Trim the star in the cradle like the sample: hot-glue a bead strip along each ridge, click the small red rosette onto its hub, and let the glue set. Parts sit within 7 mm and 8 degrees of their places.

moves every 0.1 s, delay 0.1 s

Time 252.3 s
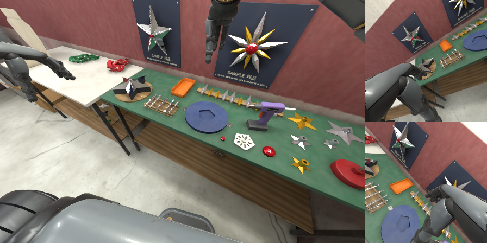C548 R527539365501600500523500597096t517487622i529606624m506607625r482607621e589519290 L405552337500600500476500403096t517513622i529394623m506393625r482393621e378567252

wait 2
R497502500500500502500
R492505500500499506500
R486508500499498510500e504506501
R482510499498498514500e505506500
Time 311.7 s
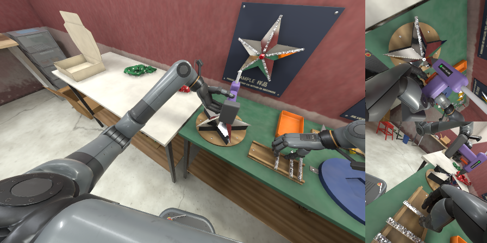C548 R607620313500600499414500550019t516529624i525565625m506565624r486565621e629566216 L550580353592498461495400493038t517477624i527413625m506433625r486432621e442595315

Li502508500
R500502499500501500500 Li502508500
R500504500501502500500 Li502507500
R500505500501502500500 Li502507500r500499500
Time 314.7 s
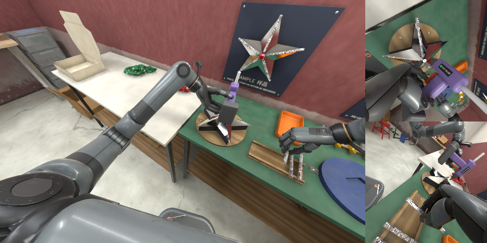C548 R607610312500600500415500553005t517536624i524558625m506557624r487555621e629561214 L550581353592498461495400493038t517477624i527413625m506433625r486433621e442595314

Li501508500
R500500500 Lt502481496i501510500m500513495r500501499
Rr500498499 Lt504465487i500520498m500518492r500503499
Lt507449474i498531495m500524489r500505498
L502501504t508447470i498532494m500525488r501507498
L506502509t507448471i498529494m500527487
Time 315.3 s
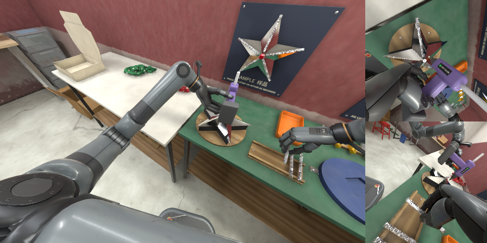C548 R608610313500600500415500553005t517536624i524558625m506557624r487555621e629561214 L550582354592498461495400493033t517475623i527418625m506432626r486433620e442595315

L508503512i499528494m500528486
L509503512499500500500i499528494
L509503512i499528494
L509502512
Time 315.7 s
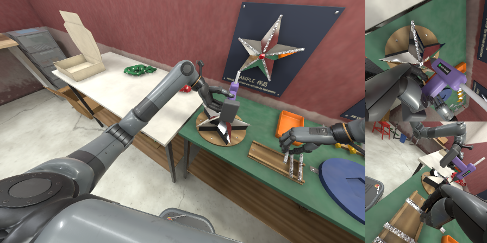C548 R608610313500600500415500553005t517536624i524558625m506557624r487555621e629561214 L553583358592498461495400493033t517474624i527418625m506432626r486434620e445593316

L508503512
L509503512
L509503512
L509503512
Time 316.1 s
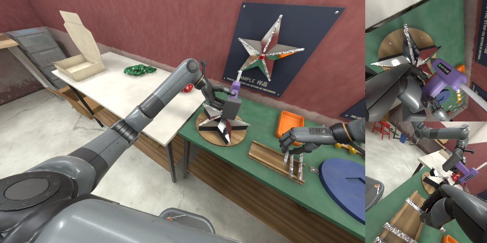C548 R608610313500600500415500553005t517536624i524558625m506557624r487555621e629561214 L557585364592498461495400494033t517474624i527418625m506432626r486434620e450591318

L509504512
L508503512
L508503512
L509503512
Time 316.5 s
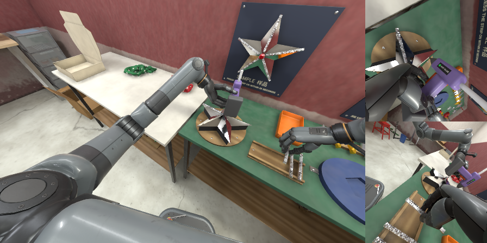C548 R608610313500600500415500553005t517536624i524558625m506557624r487555621e629561214 L560586369592498461495400494033t517474624i527418625m506432626r486434620e455587320

L509503512
L508502511
Rt500516495m500497498r500498500 L505501507
hold
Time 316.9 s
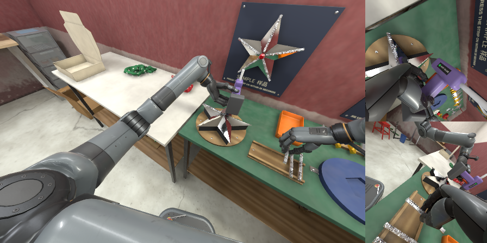C548 R608610313500600500415500553005t517536624i524558625m506557624r487555621e629561214 L564588374592498461495400494033t517474624i527418625m506432626r486434620e461583322

hold
hold
Rt502516494r500496498 Li499528494
R500498500t502515495 Lt505454476i499524495m500525488
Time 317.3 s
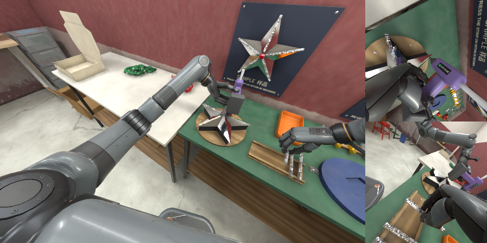C548 R608610313500600500415500553005t516536624i524558625m506558624r487556622e629561214 L565588375592498461495400493033t517474624i527418625m506432626r486434620e462583322

R498488502 Lt504459482i500520497m500523490r500505499
R496478506t501514495i499490496r500498499 L500497500t502466487i501515498m500521491r500504499
R488475519498499501500 L499489500t501473491i502511499m500519492r500503500
R480480532497499502500 L498479499t500480494i502507500m500517493r500502500
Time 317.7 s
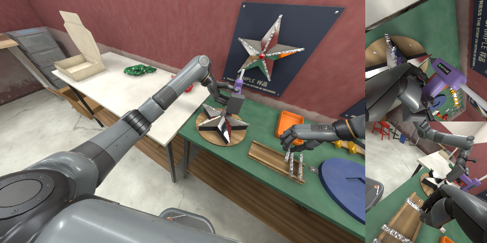C548 R607605314500600500415500553005t517536624i524558625m506557624r487555621e630560215 L565588375592498461495400493033t517475624i527418625m506432626r486434620e462582322

R475488542497500503500 L493470497500501500500t500481495i502506500m500516494r500501500
R472496545497500503500 L486467492t500483496i502507500m500515494r500499500
R470498546497500502500 L474475485t500483496i502508500
R470499546497500502500 L464488478501500499500t501483496i502508500m500514495
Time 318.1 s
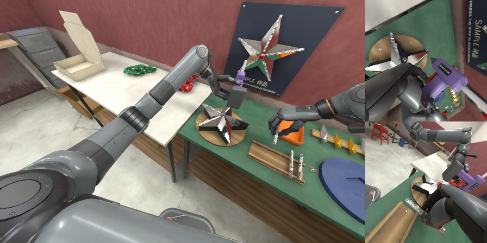C548 R596600332496600494415500553005t517536624i524558625m506557624r487556621e628567241 L561575372592498461495400493037t516477624i527414625m506433626r486433621e456581323

R470499546497500502500 L458496476t501484496i502508500m500513495r500501500
R470499546497500502500 L458498476i502507500
R471499546497500503500 L462499477i502507500
R472500546497500503500 L466500479i502507500
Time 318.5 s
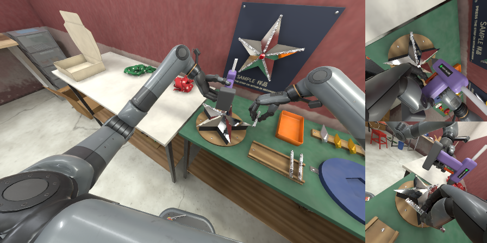C548 R585600349493599488415500552005t517536624i524558625m506557624r487556621e623571259 L546574364592498461495400493038t516477624i527414625m506433626r486433621e444589319

R472500546497500503500 L473500483t501485497i502508500
R472501545497500502500 L481500489i502508500
R476508542498500502500 L490500494i502507500
R480517536499500502500 Li502507500
